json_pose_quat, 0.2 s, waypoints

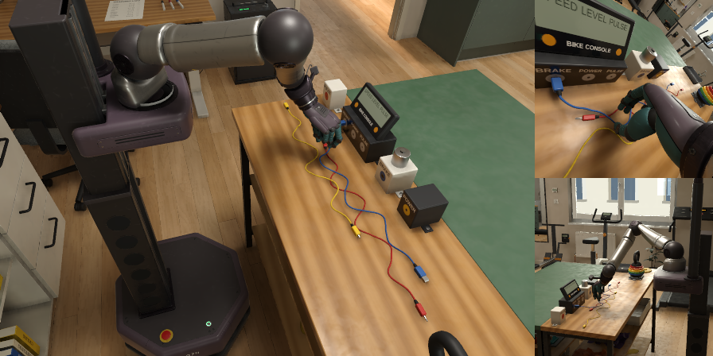R 532 -29 67, 4 3 -100, 69 -72 1, 25, tips 15 27 124, 23 66 125, 7 67 125, -10 41 66, -21 40 59. Base. Camera 103 -832 816, 21 67 -71, 96 -29 1
{"arm": {"position": [0.532, -0.029, 0.067], "rotation": [0.006, -0.927, -0.373, -0.025], "gripper": 0.025, "thumb": [0.015, 0.027, 0.124], "index": [0.023, 0.066, 0.125], "middle": [0.007, 0.067, 0.125], "ring": [-0.010, 0.041, 0.066], "little": [-0.021, 0.040, 0.059]}, "base": [0.000, 0.000, 0.000]}

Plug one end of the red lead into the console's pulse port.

{"arm": {"position": [0.535, -0.019, 0.065], "rotation": [0.009, -0.862, -0.506, -0.024], "little": [-0.022, 0.040, 0.058]}}
